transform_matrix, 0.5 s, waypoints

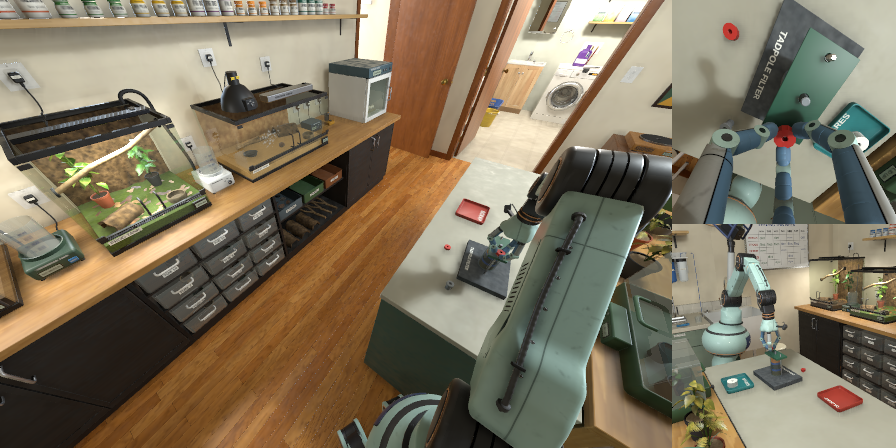R 263 -528 151, 0 1 -100, -87 -50 -1, 19, tips 0 -16 146, 15 10 146, -16 8 146. Base. Camera 47 177 738, 66 -29 -69, -41 -91 0
matrix: 0.498 -0.867 0.003 0.263 -0.867 -0.498 0.009 -0.528 -0.006 -0.007 -1.000 0.151; gripper: 0.019; thumb: 0.000 -0.016 0.146; index: 0.015 0.010 0.146; middle: -0.016 0.008 0.146
base: 0.000 0.000 0.000

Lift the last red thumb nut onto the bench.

matrix: 1.000 -0.019 -0.002 0.263 -0.019 -1.000 0.011 -0.528 -0.002 -0.011 -1.000 0.152; gripper: 0.005; thumb: 0.000 -0.002 0.139; index: -0.002 -0.003 0.135; middle: 0.003 -0.001 0.135
